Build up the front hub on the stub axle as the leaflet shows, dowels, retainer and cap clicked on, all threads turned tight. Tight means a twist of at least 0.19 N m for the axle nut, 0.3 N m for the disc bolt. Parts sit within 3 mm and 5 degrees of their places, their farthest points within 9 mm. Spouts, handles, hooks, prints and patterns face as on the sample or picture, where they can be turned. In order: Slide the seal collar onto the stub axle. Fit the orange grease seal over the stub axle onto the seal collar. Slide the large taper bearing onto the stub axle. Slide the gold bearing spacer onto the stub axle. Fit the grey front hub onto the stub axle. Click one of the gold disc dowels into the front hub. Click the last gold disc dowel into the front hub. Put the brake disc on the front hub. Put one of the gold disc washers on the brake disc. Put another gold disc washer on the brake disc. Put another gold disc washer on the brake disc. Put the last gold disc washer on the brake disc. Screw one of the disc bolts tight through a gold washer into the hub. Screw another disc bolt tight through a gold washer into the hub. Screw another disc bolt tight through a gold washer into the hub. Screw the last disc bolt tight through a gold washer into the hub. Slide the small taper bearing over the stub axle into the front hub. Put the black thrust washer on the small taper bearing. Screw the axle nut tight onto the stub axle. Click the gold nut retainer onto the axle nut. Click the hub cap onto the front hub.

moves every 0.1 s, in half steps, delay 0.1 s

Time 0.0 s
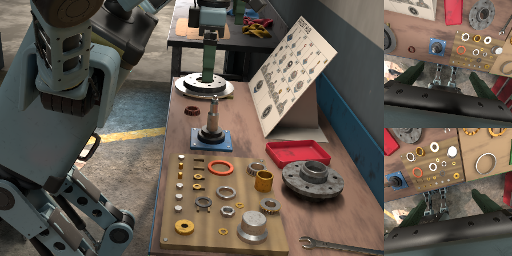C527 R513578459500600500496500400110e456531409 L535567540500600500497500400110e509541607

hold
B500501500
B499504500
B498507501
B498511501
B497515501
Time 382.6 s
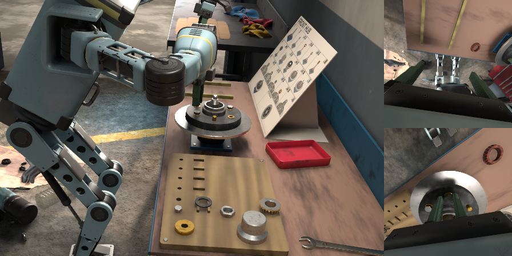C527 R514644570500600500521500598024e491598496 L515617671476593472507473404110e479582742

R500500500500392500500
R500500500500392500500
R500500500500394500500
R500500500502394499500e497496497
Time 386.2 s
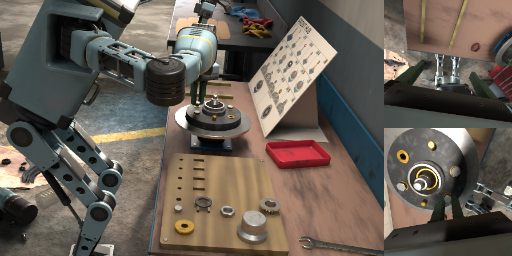C527 R514644571500600500407500462016e491599496 L515617671476593472507473404110e478581743

R498500494500606500500
R498500494498608501500
R498500494499608503500
R496500495499606503500
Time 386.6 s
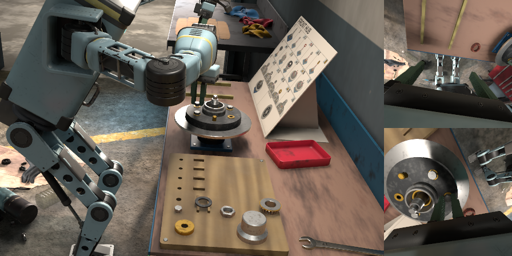C527 R515644571501600500409501541016e491599496 L515617671476593472507473404110e479582742

R496500495499606503500e497494497
R497500497499606503500
R495500497499606503500
R495500497501606502500
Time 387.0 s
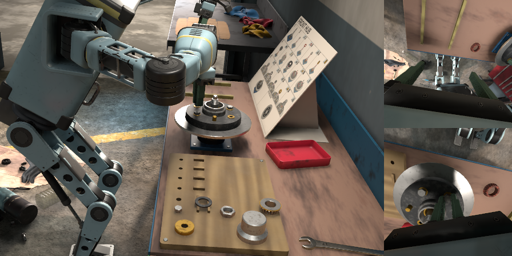C527 R515644570501600500466500594016e491598496 L515616671476593472507473404110e479581742

R495500497501606502500
R496500499501606502500e500496500
R496500499501606502500
R496500499501606502500
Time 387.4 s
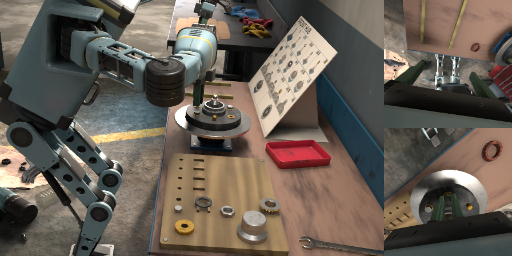C527 R515644570501600500544500590016e491598496 L515617671476593472507473404110e479581742

R496500501501606502500
R496500501501606502500
R496500501503598501500e500496500
R497500503503562501500
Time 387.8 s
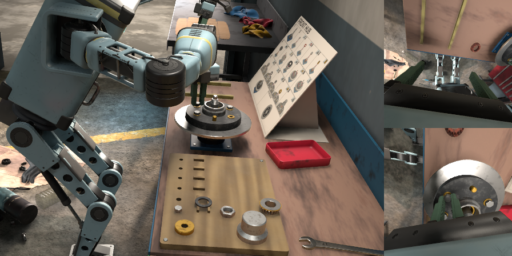C527 R515644570501600499595499530016e491599496 L515617671476593472507473404110e479581742

R499500503
hold
R499500503500500500500
hold
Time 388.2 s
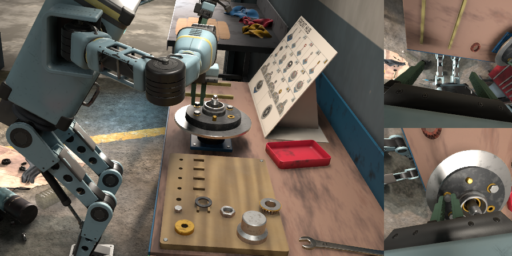C527 R514644570501600499600499503016e491598496 L515616671476593472507473404110e479582742

hold
R499500503500498500510
R499500503500498500508
hold
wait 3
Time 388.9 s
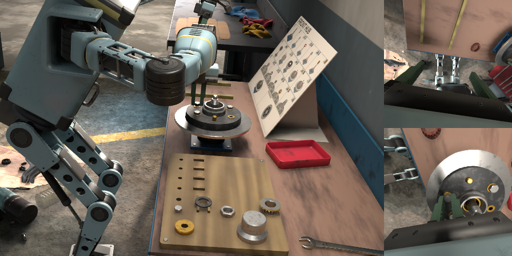C527 R514644570501600499600499503021e491598496 L515617671476593472507473404110e479582742

R500500500500492500500
R500500500500454500500
R500500500500416500500
R500500500500398500500
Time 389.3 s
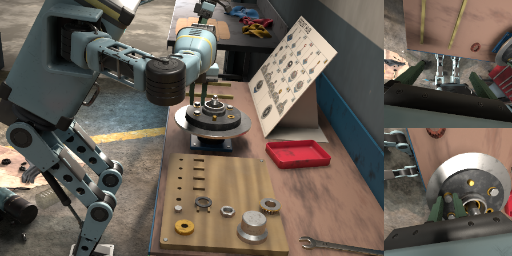C527 R514644570501600499598499517024e491598496 L515617671476593472507473404110e479582742

R500500500500394500500e497496497
R500500500500394500500
R500500500500394500500
R500502500501392502500
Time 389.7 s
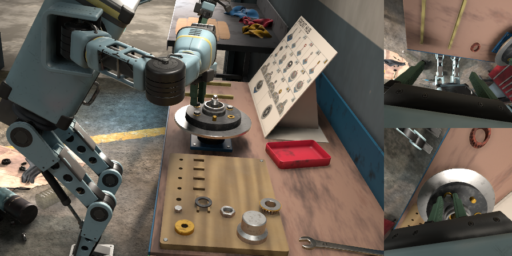C527 R514644570501600500557500582024e491598496 L515616671476593472507473404110e478581742

R500500500500392500500e499496496
R500500500500394500500
R499498498500394500500
R500500500500394500500
